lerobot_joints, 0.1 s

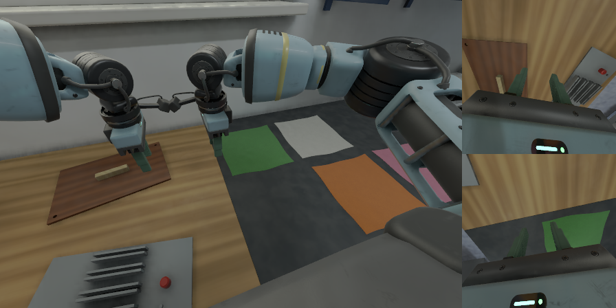R joints 129 23 -98 87 -77 88 153, 536 -93 161, -1 0 -100, 100 0 -1, 45. L joints 147 16 -124 86 -57 71 146, 540 93 163, 0 1 -100, -100 0 0, 46. Torso joints 414. Base. Head -18 45. Camera 187 -26 483, 67 -22 -71, -31 -95 0
{"right_j1.pos": 129.2, "right_j2.pos": 22.7, "right_j3.pos": -98.2, "right_j4.pos": 87.0, "right_j5.pos": -77.3, "right_j6.pos": 87.8, "right_j7.pos": 153.2, "right_grip.pos": 41, "left_j1.pos": 146.6, "left_j2.pos": 16.0, "left_j3.pos": -124.4, "left_j4.pos": 86.4, "left_j5.pos": -57.3, "left_j6.pos": 70.6, "left_j7.pos": 145.7, "left_grip.pos": 42, "t1.pos": 414.0, "forward.pos": 0.0, "left.pos": 0.0, "turn_left.pos": 0.0, "pan.pos": -18.0, "tilt.pos": 45.1}

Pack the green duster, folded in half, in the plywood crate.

{"right_j1.pos": 129.2, "right_j2.pos": 22.7, "right_j3.pos": -98.2, "right_j4.pos": 87.0, "right_j5.pos": -77.3, "right_j6.pos": 87.8, "right_j7.pos": 153.2, "right_grip.pos": 41, "left_j1.pos": 146.6, "left_j2.pos": 16.0, "left_j3.pos": -124.4, "left_j4.pos": 86.4, "left_j5.pos": -57.3, "left_j6.pos": 70.6, "left_j7.pos": 145.7, "left_grip.pos": 42, "t1.pos": 414.0, "forward.pos": 2.7, "left.pos": -31.2, "turn_left.pos": -0.1, "pan.pos": -18.1, "tilt.pos": 45.1}
